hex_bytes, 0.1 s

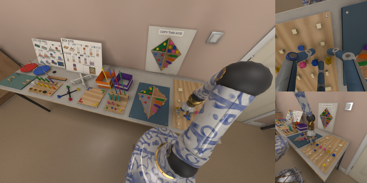R 363 703 311, -1 100 1, -56 -1 83, 38, tips 0 -27 147, 23 14 147, -24 14 147. Base. Camera 1519, 0 80 60, 100 0 0

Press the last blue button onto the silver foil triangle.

78B728830800800800BAB800800800800800800800800800800800800
